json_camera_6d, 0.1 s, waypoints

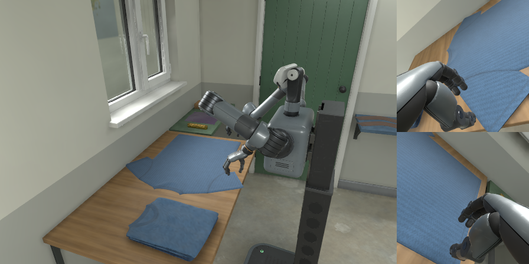R 247 15 1911, 3 91 41, -93 -13 36, 45, tips 17 16 124, 26 77 124, 6 78 124, -15 78 121. L 192 205 1456, 3 91 42, 100 1 -9, 45, tips 17 -16 123, 26 -78 124, 6 -78 124, -15 -78 121. Base. Camera 895, -3 -91 -41
{"right": {"position": [0.247, 0.015, 1.911], "rotation": [-0.378, 0.386, -0.842, -0.926, -0.130, 0.356], "gripper": 0.045, "thumb": [0.017, 0.016, 0.124], "index": [0.026, 0.077, 0.124], "middle": [0.006, 0.078, 0.124], "ring": [-0.015, 0.078, 0.121]}, "left": {"position": [0.192, 0.205, 1.456], "rotation": [0.083, -0.416, 0.905, 0.996, 0.006, -0.089], "gripper": 0.045, "thumb": [0.017, -0.016, 0.123], "index": [0.026, -0.078, 0.124], "middle": [0.006, -0.078, 0.124], "ring": [-0.015, -0.078, 0.121]}, "base": [0.000, 0.000, 0.000]}

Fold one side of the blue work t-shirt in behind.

{"right": {"position": [0.254, 0.023, 1.925], "rotation": [-0.365, 0.388, -0.846, -0.931, -0.124, 0.344], "gripper": 0.045, "thumb": [0.017, 0.016, 0.124], "index": [0.026, 0.077, 0.125], "middle": [0.006, 0.077, 0.124], "ring": [-0.016, 0.078, 0.121]}, "left": {"position": [0.191, 0.220, 1.475], "rotation": [0.217, -0.412, 0.885, 0.976, 0.061, -0.210], "gripper": 0.045, "thumb": [0.017, -0.016, 0.123], "index": [0.026, -0.078, 0.124], "middle": [0.006, -0.077, 0.124], "ring": [-0.016, -0.078, 0.121]}, "base": [0.000, 0.000, 0.000]}
